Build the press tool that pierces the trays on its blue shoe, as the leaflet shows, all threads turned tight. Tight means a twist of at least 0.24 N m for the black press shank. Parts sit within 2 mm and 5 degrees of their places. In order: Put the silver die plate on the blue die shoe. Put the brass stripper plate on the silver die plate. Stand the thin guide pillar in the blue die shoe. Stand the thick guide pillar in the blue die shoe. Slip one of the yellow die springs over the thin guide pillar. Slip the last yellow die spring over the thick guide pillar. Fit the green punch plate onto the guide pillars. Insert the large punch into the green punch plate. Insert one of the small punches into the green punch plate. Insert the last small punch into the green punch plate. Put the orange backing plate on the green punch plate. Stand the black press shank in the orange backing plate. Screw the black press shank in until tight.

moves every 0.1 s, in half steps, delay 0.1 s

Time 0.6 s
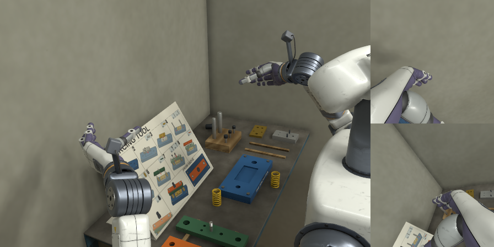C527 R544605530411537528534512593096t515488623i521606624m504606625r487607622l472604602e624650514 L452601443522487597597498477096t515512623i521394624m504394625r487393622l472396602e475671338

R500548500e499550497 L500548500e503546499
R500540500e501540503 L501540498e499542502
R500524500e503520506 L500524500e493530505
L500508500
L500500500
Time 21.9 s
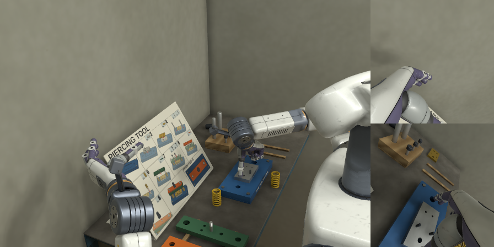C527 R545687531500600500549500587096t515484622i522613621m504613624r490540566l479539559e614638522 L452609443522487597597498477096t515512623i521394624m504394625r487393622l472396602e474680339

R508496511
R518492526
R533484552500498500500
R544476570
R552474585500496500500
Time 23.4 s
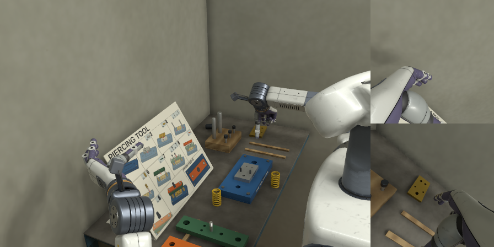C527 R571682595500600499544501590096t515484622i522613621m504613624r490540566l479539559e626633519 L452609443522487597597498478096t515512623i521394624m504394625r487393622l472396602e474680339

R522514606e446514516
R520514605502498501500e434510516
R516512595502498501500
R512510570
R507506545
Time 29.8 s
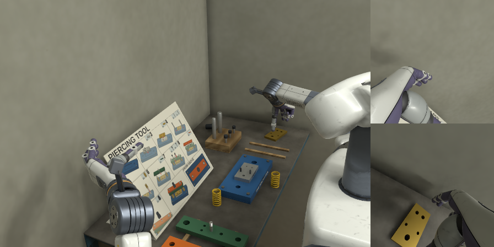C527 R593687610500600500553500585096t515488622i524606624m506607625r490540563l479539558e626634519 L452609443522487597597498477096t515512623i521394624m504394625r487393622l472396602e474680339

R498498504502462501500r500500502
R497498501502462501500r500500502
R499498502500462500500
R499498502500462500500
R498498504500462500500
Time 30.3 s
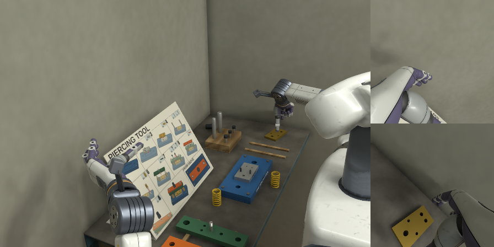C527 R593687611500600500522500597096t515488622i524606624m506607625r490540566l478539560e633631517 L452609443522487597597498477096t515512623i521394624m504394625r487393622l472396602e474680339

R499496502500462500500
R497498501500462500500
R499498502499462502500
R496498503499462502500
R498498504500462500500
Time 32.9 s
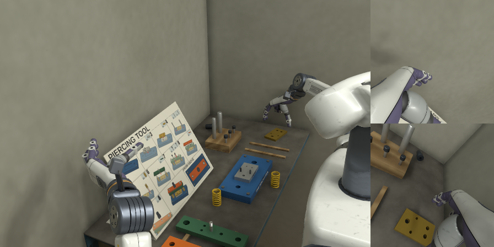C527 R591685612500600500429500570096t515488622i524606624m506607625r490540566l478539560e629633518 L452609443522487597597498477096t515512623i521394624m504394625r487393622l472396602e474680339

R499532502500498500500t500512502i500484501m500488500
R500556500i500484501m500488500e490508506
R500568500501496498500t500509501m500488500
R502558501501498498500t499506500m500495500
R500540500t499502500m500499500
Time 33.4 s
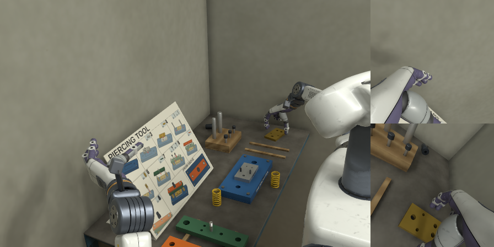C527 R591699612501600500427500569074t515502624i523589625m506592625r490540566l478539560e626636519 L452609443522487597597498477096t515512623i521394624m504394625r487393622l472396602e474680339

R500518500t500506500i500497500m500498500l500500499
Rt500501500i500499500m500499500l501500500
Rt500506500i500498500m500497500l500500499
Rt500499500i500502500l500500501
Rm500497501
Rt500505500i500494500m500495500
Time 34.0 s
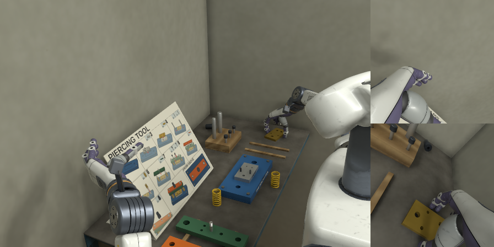C527 R591700612500600501428500569070t515505624i523589625m506590625r490540566l478539560e625637519 L452609443522487597597498477096t515512623i521394624m504394625r487393622l472396602e474680339

Rt500505500i500494500
Ri500494500m500495500
Rt500505500i500495500m500495500
Ri500495500m500495500
Rt500505500i500495500m500495500
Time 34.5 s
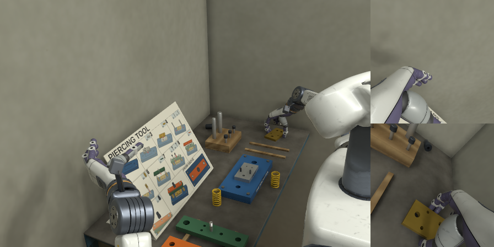C527 R591700612500600501428500569057t515510624i524582625m506582625r490540566l478539560e625637519 L452609443522487597597498477096t515512623i521394624m504394625r487393622l472396602e474680339

Rt500505500i500500501m500495500
Ri500501500m500501500
Rt501500500i500499500m500500501
Rt501507499i500495499m500496499r500500499l501500499
Rt501515498i499491499m500491498r500500497l501500497
Rt501522497i499489499m500488498
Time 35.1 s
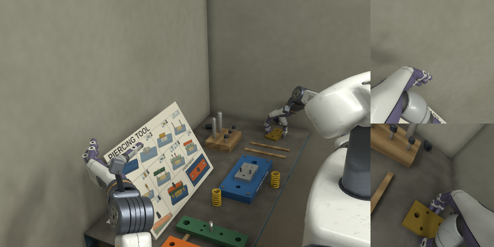C527 R591700612500600500428500569052t515513624i524580625m506580625r490540564l479539558e625637519 L452609443522487597597498477096t515512623i521394624m504394625r487393622l472396602e474680339

Rr500500497l501500497
Rt501522497i499488499m500489498r500500497l501500497
Rm499488498
Rt501522496r500500497l500500498
Rr500501497l500500498
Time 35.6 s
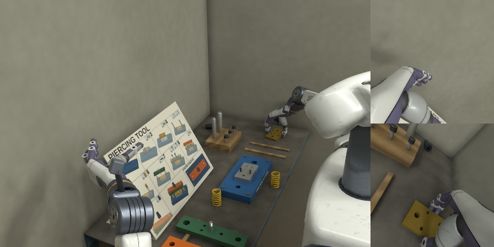C527 R591700612500600500428500569051t515514624i523579625m506579625r490540560l479540555e625637519 L452609443522487597597498477096t515512623i521394624m504394625r487393622l472396602e474680339

hold
R500502500r500501498l500501498
R500500500
R500496500
R500494500r499501499l500501499
R500488500
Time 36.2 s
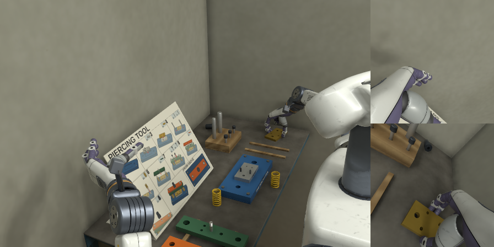C527 R591700612501600500427500569051t515514624i523579625m506579625r490541557l479541552e626637519 L452609443522487597597498477096t515512623i521394624m504394625r487393622l472396602e474680339

R500482500
R499470497m500489497r500502499l500501499
R496462491
R481458464500496500500
R463460434499494502500
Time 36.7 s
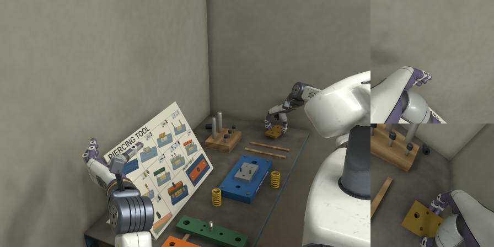C527 R589693610501600500427500568051t515514624i523579625m506579625r490543556l478542551e630633518 L452609443522487597597498477096t515512623i521394624m504394625r487393622l472396602e474680339

R451470410499492502500
R447478401500492500500
R444484399500490500500
R442484398499490502500
R443484400499490502500e530478478
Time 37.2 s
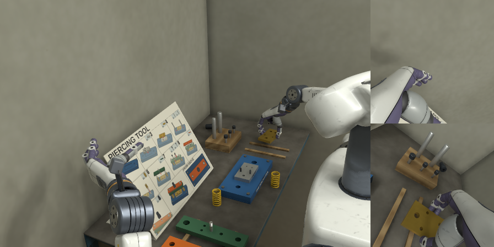C527 R576688586501600501422500563051t515514624i523579625m506579625r490543556l478542551e646622509 L452609443522487597597498477096t515512623i521394624m504394625r487393622l472396602e474680339

R444482399499490502500
R444482399499490502500
R445484400498492499500t500522496
R444484399498492499500
R443484400498490499500
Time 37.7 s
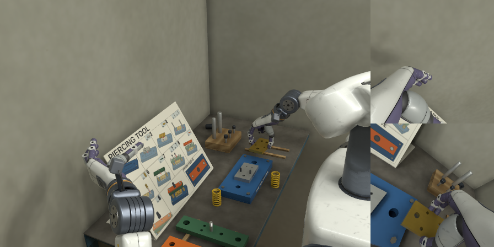C527 R562685560501600500417500556051t515514624i523579625m506579625r490543556l478542551e650617505 L452609443522487597597498477096t515512623i521394624m504394625r487393622l472396602e474680339

R444484401499490502500
R444484401499490502500
R448488403500492500500
R451492414500492500500
R464502437
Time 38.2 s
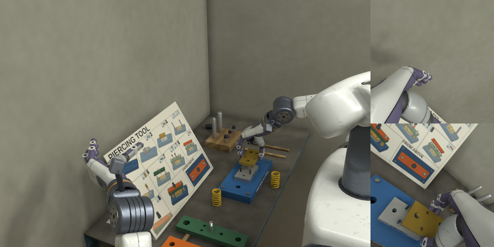C527 R548682536500600501413500550051t514514624i523579625m506579625r490543556l478542551e649617506 L452609443522487597597498477096t515512623i521394624m504394625r487393622l472396602e474680339

R479510463
R492510485497498501500
hold
hold
hold
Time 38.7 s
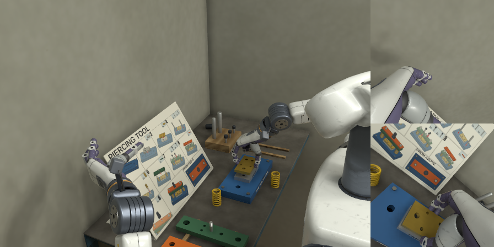C527 R545684531500600499412500548051t514514624i523579625m506579625r490543556l478542551e647619508 L452609443522487597597498477096t515512623i521394624m504394625r487393622l472396602e474680339

R500498500
R499500502500502500500
R500502504
R501506503500502500500
R500508500
R499508497
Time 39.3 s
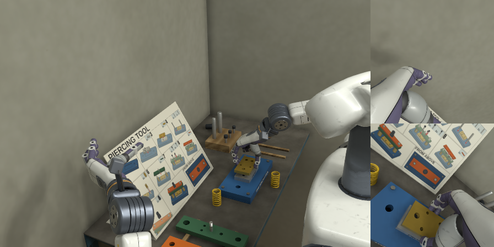C527 R545685531500600499413500549051t514514624i523579625m506579625r490543556l478542551e647619508 L452609443522487597597498477096t515512623i521394624m504394625r487393622l472396602e474680339

R501508498
R500508500
R500508500
R500508500
R500508500
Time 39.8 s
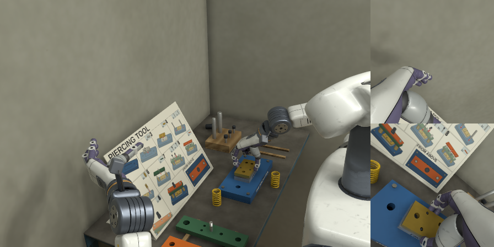C527 R545688531500600499413500549051t514514624i523579625m506579625r490543556l478542551e646619508 L452609443522487597597498477096t515512623i521394624m504394625r487393622l472396602e474680339

R500508500
R500506500
Rt502523496
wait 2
R500504500t501512499i500495500m500494499
R500502500t499500500i500500501m500500501
Rt500498500i500502500m500502500
R500500500t500496500i500504500m500504500
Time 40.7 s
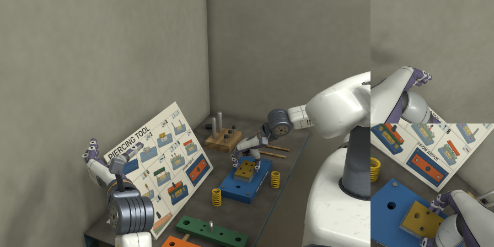C527 R545689531500600500413500549055t514511624i523581626m506581626r490543556l478542551e646620509 L452609443522487597597498477096t515512623i521394624m504394625r487393622l472396602e474680339

Rt500493500i500508499m500508499r500499502l500499501
R500494500t501494500m500506500r500497503l501498505
R500484500t501497500i500504500r500499505l500499503
R499472502503500499500r500499503l501498506
R493454517504494497500i500499500r500500502e502508501
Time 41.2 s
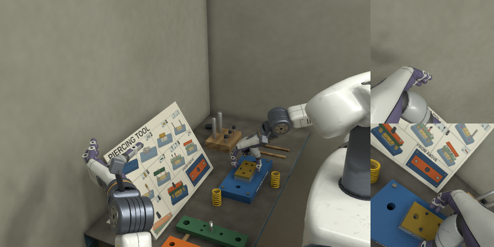C527 R545685532500600501413500549067t515506624i523588626m506588625r490541561l478540556e647619508 L452609443522487597597498477096t515512623i521394624m504394625r487393622l472396602e474680339

R485440535506488497500i500499500r500501504
R475448562512480495500r500500504l500500502
R469464581518474492500r500500502
R465474590518472492500r500500502
R463474594520470493500r500499501
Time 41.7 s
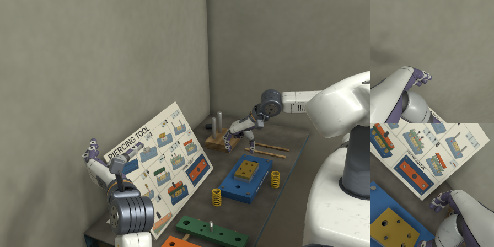C527 R538674550505599513405500531067t515506624i523587626m506588625r490541565l478539559e640626513 L452609443522487597597498478096t515512623i521394624m504394625r487393622l472396602e474680339

R464474594521470495500
R467474594523470496500r500499501
R468474592523470496500
R466474591523470496500
R466476591522470498500
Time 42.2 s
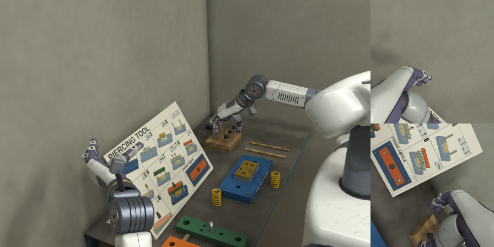C527 R531668572503595530400500507067t515506624i523587626m506588625r490540566l478539559e624635520 L452609443522487597597498478096t515512623i521394624m504394625r487393622l472396602e474680339

R467476594522470501500
R470476588522472501500
R472478580520474502500
R479484559515480501500
R488490539511488501500
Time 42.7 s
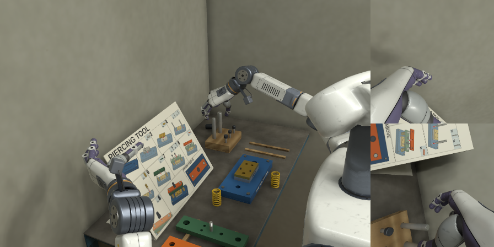C527 R523663593493589544401500484067t515506624i523587626m506588625r490540566l478539559e605638523 L452609443522487597597498478096t515512623i521394624m504394625r487393622l472396602e474680339

R496494520
R499498506
R500500500502500501500
hold
hold
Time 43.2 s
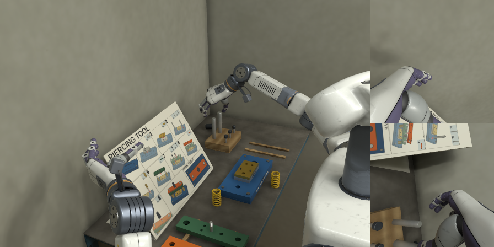C527 R522662596491588547402500481067t515506624i523587626m506588625r490540566l478539559e602638524 L452609443522487597597498477096t515512623i521394624m504394625r487393622l472396602e474680339

R499508506t500512500i500489500m500488500
R499520511
R499538511t500511500i500489500m500488500
R500550504t500510500
R500546500i500494500m500495500
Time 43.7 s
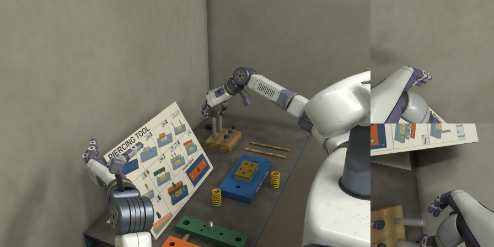C527 R522670598491588547402500481038t515521625i523574626m506574626r490540566l478539559e602640523 L452609443522487597597498477096t515512623i521394624m504394625r487393622l472396602e474680339

R500532500t500503500i500495500m500495500e507504499
R500514500i500498500m500499500
Rt500506499i500496499m500496499r500500499
Rt500500499i500499500m500499500r500501500
Rt500505499i500497499m500497499r500500499
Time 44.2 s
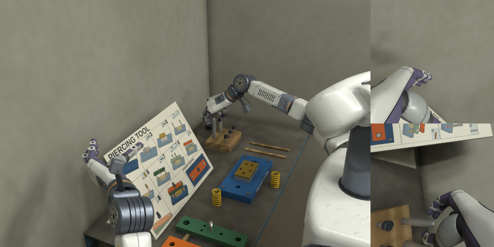C527 R522673598491588547402500481027t515526624i523568625m506568625r490540565l478539559e603641523 L452609443522487597597498477096t515512623i521394624m504394625r487393622l472396602e474680339

Rt500499500i500501500m500501500r500500501
Rt500503501i500496500m500495500
Rm500496501
Rt500503500i500496500m500496500
Rt500505500i500495500m500495500
Rt500505500m500495500
Ri500496500m500495500
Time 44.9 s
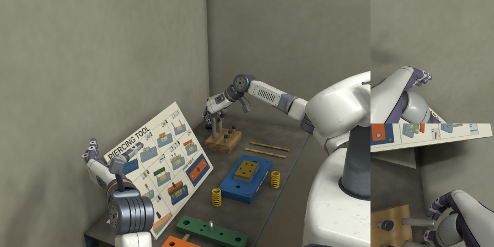C527 R522673598491588547402500481016t515531624i524562625m506561625r490540566l478539559e603641523 L452609443522487597597498477096t515512623i521394624m504394625r487393622l472396602e474680339

Rt500505500i500495500m500495500
Rt500505500i500495500m500495500
Rt500500499i500495500m500500499
Rt500503499i500499500m500498499
Rt501509497i499498499m500496498r500500498l501500499
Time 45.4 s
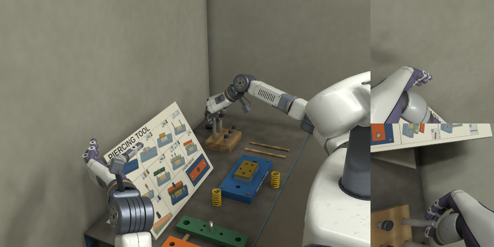C527 R522673598491588547402500481011t515532625i524557626m506559625r490540566l478539559e603641523 L452609443522487597597498477096t515512623i521394624m504394625r487393622l472396602e474680339

Rt501514496i499496498m500494498r500500497l501500497
Rt501511497i499496498
Rr500500497l501500497
Rr500500497l501500498
Rr500500497l500500498
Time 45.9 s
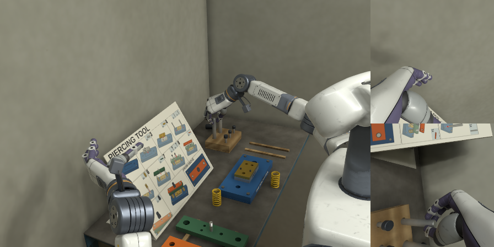C527 R522673598491588547402500481009t515534624i524558625m506558626r490540562l479539556e603641523 L452609443522487597597498477096t515512623i521394624m504394625r487393622l472396602e474680339

Rr500500497l500500498
R500498500t500511497r500500497l500500498
R500484500l500501498
R501466498i499495499r500501498l500501498
R502440488500498500500t500512496i499495498m499493497
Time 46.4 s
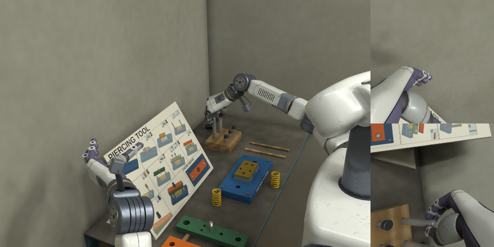C527 R522670598491588547402500481009t516534624i524558625m507559626r491540558l479540552e602640523 L452609443522487597597498477096t515512623i521394624m504394625r487393622l472396602e474680339

R507426470500496500500i499494498r499501499l500501499
R514436437500492500500t501513496m499492497r499501499
R521464407498488499500l500501499
R526482389498484499500r500501499
R526486386497484501500t500513496r500501499
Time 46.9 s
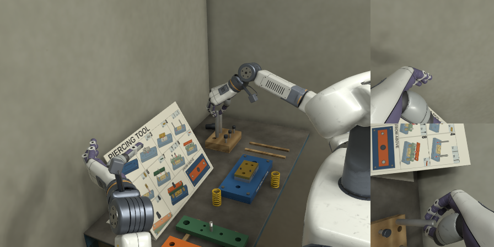C527 R525658580488588546404501473008t516535624i524558625m506558626r490541557l478541551e617636522 L452609443522487597597498477096t515512623i521394624m504394625r487393622l472396602e474680339

R525486384497484501500
R524486385497484501500
R525486384498484499500
R525490384496482498500
R523494383496480500500
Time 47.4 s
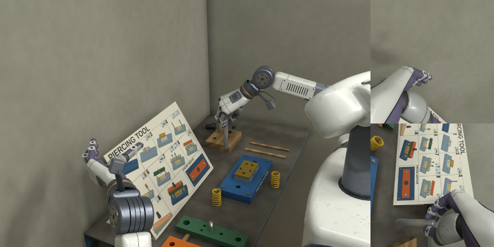C527 R532655551482589543408501460008t516535624i524558625m505558626r490542556l478542551e636628515 L452609443522487597597498477096t515512623i521394624m504394625r487393622l472396602e474680339

R520500383496478500500
R517510386496474500500
R514520387496472498500
R511528392496470498500e525490484
R508534402498470499500
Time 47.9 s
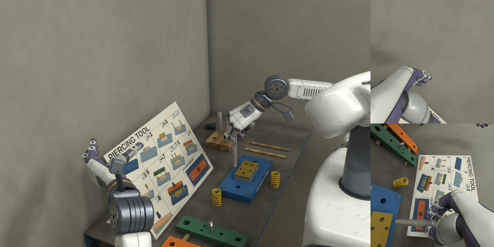C527 R536658522474590536420501441008t516535624i524557625m505558626r490542556l478542551e646621509 L452609443522487597597498477096t515512623i521394624m504394625r487393622l472396602e474680339

R504532434497478501500
R502530462497488501500
R500518484498494499500
Rt499512496m500492496r500501500
hold
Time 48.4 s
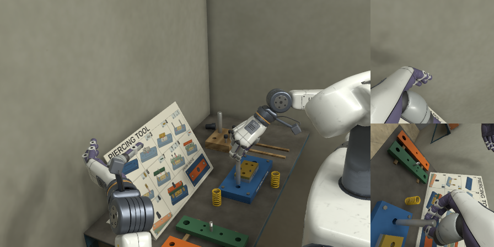C527 R536664512471590532427501432008t516535624i524557625m506558626r490542556l478542551e647621508 L452609443522487597597498477096t515512623i521394624m504394625r487393622l472396602e474680339

hold
hold
hold
R500500500
R500504500
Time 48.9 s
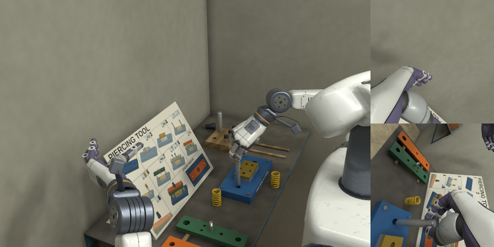C527 R536664512471590532427500432008t515535624i524557625m506558626r490543556l478542551e647621508 L452609443522487597597498477096t515512623i521394624m504394625r487393622l472396602e474680339

R501508498
R501510498
R500510500
R500510500
R500512500
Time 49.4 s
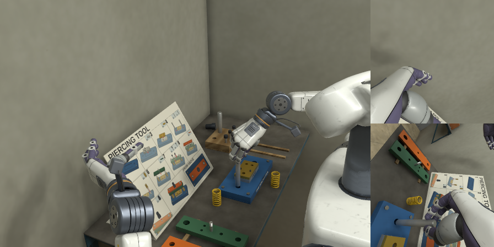C527 R536667512471590532427500432008t515535624i524557625m506558626r490543556l478542551e647621508 L452609443522487597597498477096t515512623i521394624m504394625r487393622l472396602e474680339

R501510498
R500510500
R500510500
R500510500
R501510498
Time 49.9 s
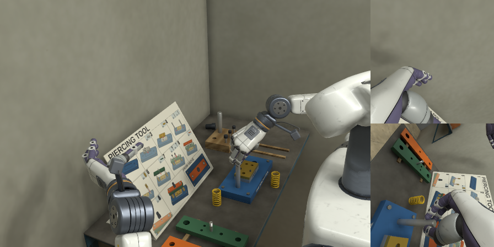C527 R536670512471590532427500432008t515535624i524557625m506558626r490543556l478542551e647621508 L452609443522487597597498477096t515512623i521394624m504394625r487393622l472396602e474680339

R501510498
R500510500
R500510500
R500510500
R500510500t498512496
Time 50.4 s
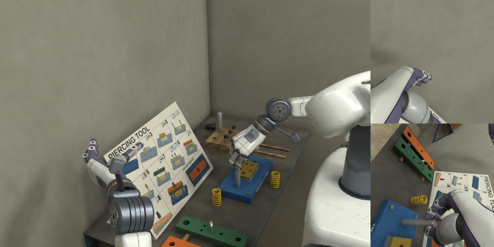C527 R536673512471590532427500432008t515535624i524557625m506558626r490543556l478542551e646621509 L452609443522487597597498477096t515512623i521394624m504394625r487393622l472396602e474680339

hold
hold
hold
Rt500510497i499497499m500494497
Rt500503499i500499500m500498499
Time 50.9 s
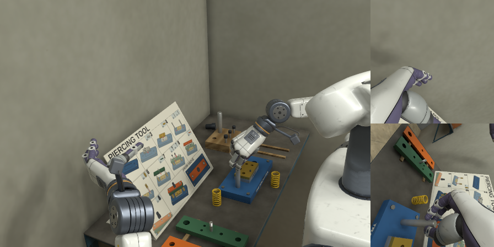C527 R536673512471590532427500432008t514534624i523557625m506558626r490543556l478542551e646621509 L452609443522487597597498477096t515512623i521394624m504394625r487393622l472396602e474680339

R500500500t500499500i500501500m500501500
R500496500t500497500i500503500m500503500
R500484500t500495500i500505500m500505500
R500468500t501488500i501513500m500514500r500499502l500499504
R500452504t501491500i500512500m500511500r500498506l500499503
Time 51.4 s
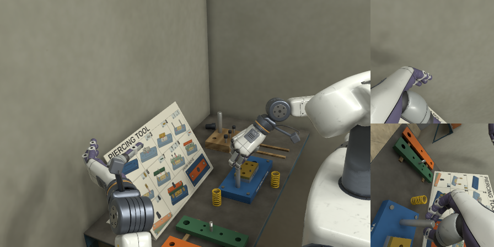C527 R536670512471590532427500432021t514528624i524563625m506565626r490542557l478541551e647621508 L452609443522487597597498477096t515512623i521394624m504394625r487393622l472396602e474680339

R500444513500502500500r500499504l501498506
R496460545500508500500t500499500l500500503
R494482579502514501500m501500500r500500502l500500503
R492498603502518501500l500500502
R492500614502518501500r500500502
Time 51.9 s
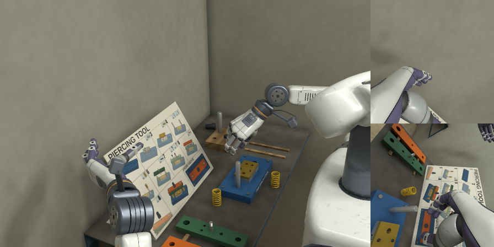C527 R535662526473590535421501438035t515522624i523572625m506572626r490541562l478540557e644622510 L452609443522487597597498477096t515512623i521394624m504394625r487393622l472396602e474680339

R491500616502518501500r500500502
R491500616502520501500r500500502l500500501
R490500615502520501500r500500502
R491500613504520502500
R491500613504520502500r500499501
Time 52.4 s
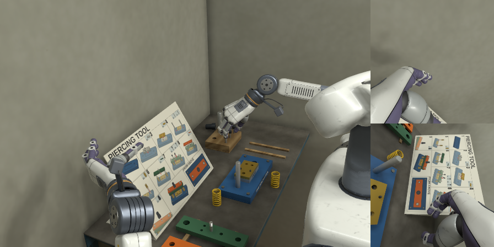C527 R533662559479589540411500454035t515522625i523572625m507572626r490541565l478540559e635628516 L452609443522487597597498478096t515512623i521394624m504394625r487393622l472396602e474680339

R492500614504520500500r500499501l501499501
R490500615504520500500
R489500617504520502500
R490500615502520501500
R490498615504520500500e412512520
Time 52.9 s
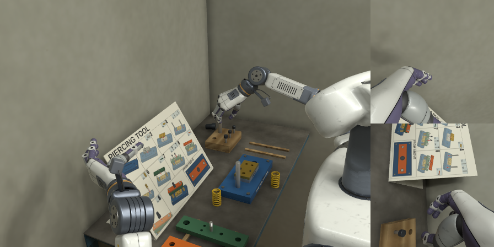C527 R531662588486589544405500470035t515522625i523572625m507572626r490540566l479539560e618636521 L452609443522487597597498478096t515512623i521394624m504394625r487393622l472396602e474680339

R490498611504518500500e407498515
R492496603504518500500
R494498579503514499500
R495498552503510499500
R497498526
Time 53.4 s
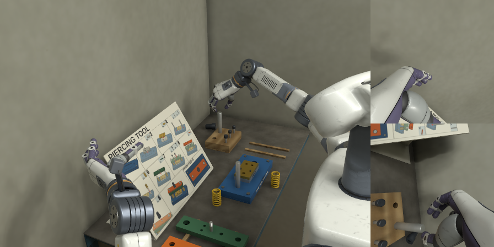C527 R529662608491588546402500481035t515522625i523572625m507572626r490540566l479539560e596634524 L452609443522487597597498478096t515512623i521394624m504394625r487393622l472396602e474680339

hold
hold
hold
hold
R498508508
R500518513
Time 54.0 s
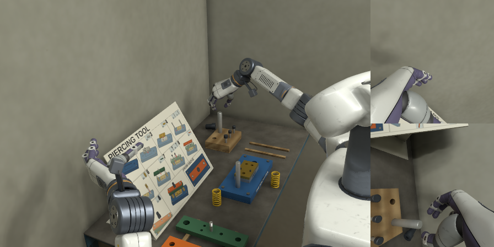C527 R529662609491588547402500481035t515522625i523572625m507572626r490540566l479539560e593633524 L452609443522487597597498477096t515512623i521394624m504394625r487393622l472396602e474680339

R499538511
R499552506
R501548503
R500532500
R500514500
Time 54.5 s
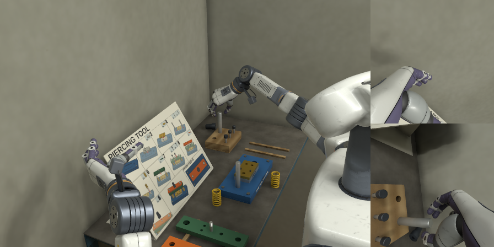C527 R529672611491588547402500481035t515522625i523572625m507572626r490540566l479539560e592637524 L452609443522487597597498477096t515512623i521394624m504394625r487393622l472396602e474680339

hold
R500500500
hold
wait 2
Rt500506500i500496501m500494500
hold
